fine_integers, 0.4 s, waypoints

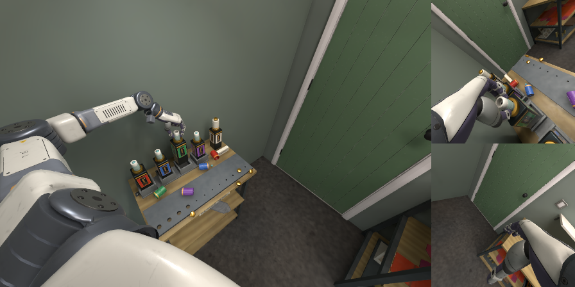R 428 -455 392, 0 0 -100, 100 0 0, 96, tips 15 -12 123, 21 106 124, 4 106 125, -13 107 122, -28 104 102. L 505 511 272, 0 0 -100, -82 57 0, 20, tips 15 -29 124, 23 -64 125, 6 -62 126, -10 -43 56, -22 -42 51. Base. Head 32 44. Camera 120 45 765, 61 38 -70, 53 -85 0
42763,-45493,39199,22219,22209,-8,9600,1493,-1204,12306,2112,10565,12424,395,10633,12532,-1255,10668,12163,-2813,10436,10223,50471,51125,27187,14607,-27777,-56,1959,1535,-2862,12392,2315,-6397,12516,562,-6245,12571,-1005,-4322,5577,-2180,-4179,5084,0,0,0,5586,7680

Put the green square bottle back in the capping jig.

42718,-45591,39174,22221,22211,-3,9600,1492,-1200,12307,2113,10562,12425,393,10631,12533,-1256,10666,12164,-2814,10434,10224,50449,51353,26487,14616,-27781,-101,498,1641,-4750,11796,2196,-5505,12208,546,-5211,12151,-1020,-4351,5561,-2141,-4178,5080,-1,8,-3,5578,7681
